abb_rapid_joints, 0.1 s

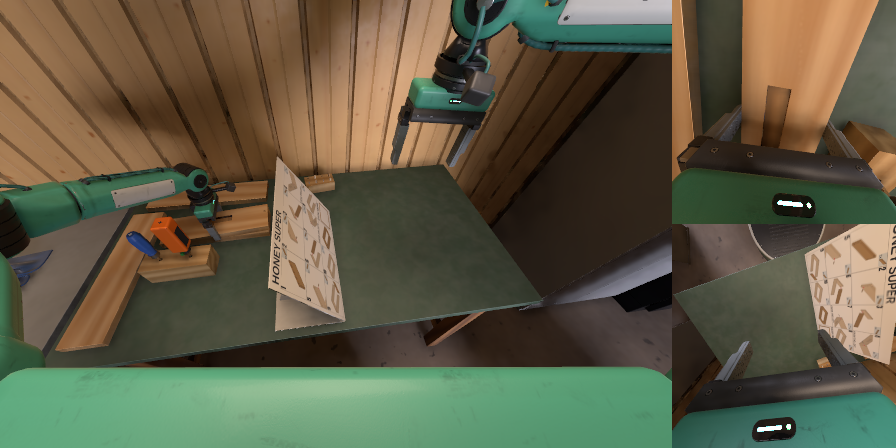R joints 133 40 -114 111 -55 83 -119, 494 -162 1217, -2 6 -100, -2 100 6, 97. L joints 84 51 -109 76 92 -66 -51, 651 419 836, 0 0 -100, -97 -23 0, 110. Torso joints 673. Base. Head 0 50. Camera 132 1 1459, 64 0 -77, 0 -100 0
T_ROB_R: MoveAbsJ [133.3,40.4,-113.6,110.8,-55.3,82.9,-119.3], vmax, fine, tool0;
T_ROB_R: g_MoveTo 97.1;
T_ROB_L: MoveAbsJ [84.1,50.7,-109.5,76.5,91.7,-65.9,-50.8], vmax, fine, tool0;
T_ROB_L: g_MoveTo 109.9;
Set_torso [673.0];
Set_base [0.0,0.0,0.0];
Set_head [-0.1,50.0];

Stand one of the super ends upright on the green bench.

T_ROB_R: MoveAbsJ [129.8,41.8,-109.8,109.5,-50.9,79.8,-123.2], vmax, fine, tool0;
T_ROB_R: g_MoveTo 87.5;
T_ROB_L: MoveAbsJ [84.3,50.9,-109.4,76.8,91.7,-66.2,-50.7], vmax, fine, tool0;
T_ROB_L: g_MoveTo 100.0;
